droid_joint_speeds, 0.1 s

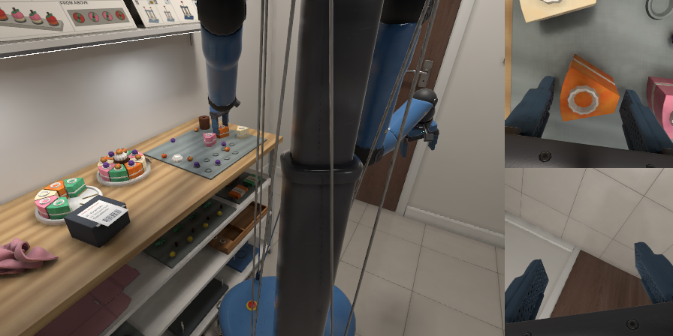R joints 54 -13 126 0 -92 -55, 281 -494 94, 21 -29 -93, 3 96 -29, 94. L joints 6 34 59 0 -93 53, 629 270 50, 0 0 -100, -85 52 0, 71. Torso joints 711. Base. Camera -695 181 603, 86 -4 -51, -5 -100 0

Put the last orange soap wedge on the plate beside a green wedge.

[0.00, 0.00, 0.00, 0.00, 0.00, 0.00, 0.00, 0.00, 0.01, -0.05, 0.00, 0.04, 0.00, 0.51, 0.000, 0.000, 0.000, 0.00]
